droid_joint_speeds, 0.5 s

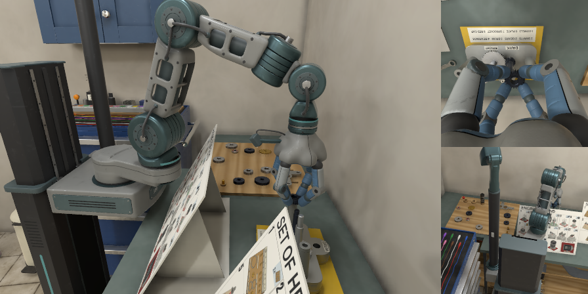R joints 21 -7 12 107 0 61 -58, 562 -143 962, 0 0 -100, 71 70 0, 26, tips 0 -22 156, 23 0 156, 0 22 157, -22 0 156. Torso joints 573. Base. Camera 447 -700 1292, -10 93 -36, 99 11 0

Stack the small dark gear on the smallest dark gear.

[0.03, 0.01, 0.07, -0.05, 0.00, -0.02, -0.04, 0.93, 0.000, 0.000, 0.000, 0.000, 0.000, 0.000, 0.000, 0.000, 0.000, 0.000, 0.000, 0.000, 0.000, 0.000, 0.000, 0.000]
